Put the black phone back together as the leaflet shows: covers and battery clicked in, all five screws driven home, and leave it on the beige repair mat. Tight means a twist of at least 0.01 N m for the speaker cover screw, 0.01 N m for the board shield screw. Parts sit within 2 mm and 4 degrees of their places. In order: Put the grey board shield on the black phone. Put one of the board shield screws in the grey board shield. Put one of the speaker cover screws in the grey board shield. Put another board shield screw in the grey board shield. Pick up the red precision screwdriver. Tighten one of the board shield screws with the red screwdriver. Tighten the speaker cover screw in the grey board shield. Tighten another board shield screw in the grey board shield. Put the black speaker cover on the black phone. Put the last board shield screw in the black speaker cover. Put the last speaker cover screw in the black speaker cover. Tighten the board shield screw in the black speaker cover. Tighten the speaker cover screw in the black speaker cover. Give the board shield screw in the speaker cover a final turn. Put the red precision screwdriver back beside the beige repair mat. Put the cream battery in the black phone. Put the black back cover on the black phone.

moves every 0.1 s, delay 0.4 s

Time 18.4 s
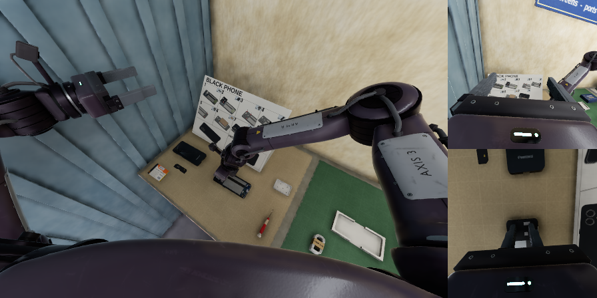C554 R494666334475595516554500584026e569553307 L451556342577507563564493423110e392607250 E505554

hold
hold
hold
hold
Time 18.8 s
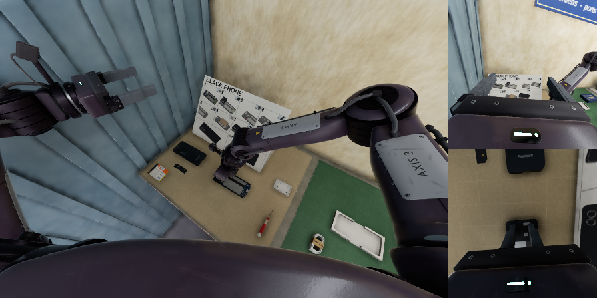C554 R494666335475595517554499584026e569554308 L451556342577507563564493423110e392608251 E505554

R501498499
R502491498500500500483
R511485495499502499500
R524484491498504498500
R537490487497507498500e524487493
R546497484495509497500e531496490
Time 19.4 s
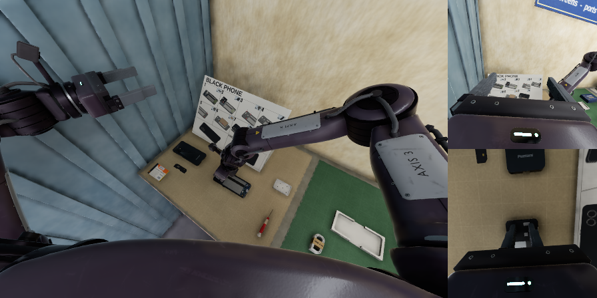C554 R494666335475595516554500584026e569554308 L450556342577507563564493423110e392607251 E505554

R549499483494509496500e538505486
R550500483495509496500e536503484
R549500483495509496500e534502482
R549499482495509496500e533504480
